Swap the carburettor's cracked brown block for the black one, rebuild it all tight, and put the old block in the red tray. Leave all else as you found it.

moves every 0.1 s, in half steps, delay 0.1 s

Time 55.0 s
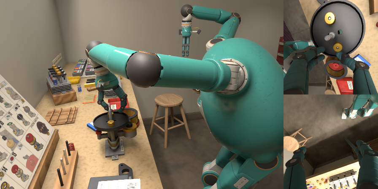C522 R565574600500600500473500404126t500425646i512574647m488574647e636534612 L468595451520598494405521522031t500525646i512477646m488477647e498540393

L489502472
L491504465
L501504463t500495499
L501504463t500492498
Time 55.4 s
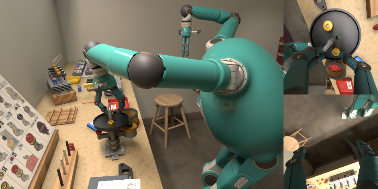C522 R565574600500600500473500404126t500425646i512574647m488574647e636534612 L465595447519598495405520522038t500532647i512477646m488477647e500541390

L496502470t500489498
L483500504t500489498
L469500539t500496499
L475502539t500501500
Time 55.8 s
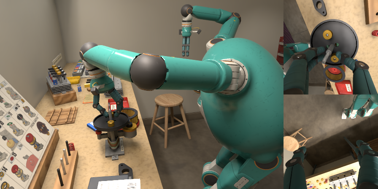C522 R565574599500600500473500404126t500425646i512574647m488574647e636534612 L462595447520598494405521522027t500521645i512477646m488477647e498541392

Lt500503501
hold
hold
Lt500501500
